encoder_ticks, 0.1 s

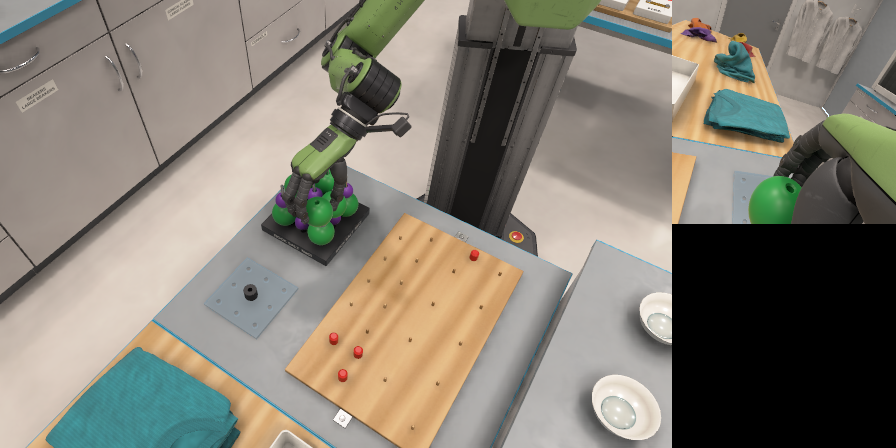R joints 3 35 124 -88 63, 493 -359 157, 29 -3 -96, 64 -74 22, 45, tips 15 17 124, 24 76 125, 7 76 125, -10 43 56. Torso joints 739. Base. Camera 1052 -234 843, -61 -10 -79, -16 99 0
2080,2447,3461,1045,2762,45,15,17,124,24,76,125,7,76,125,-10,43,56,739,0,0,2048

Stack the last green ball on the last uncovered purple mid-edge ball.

1989,2557,3520,1007,2906,30,16,34,121,23,68,124,6,69,123,-10,42,57,739,0,0,2048
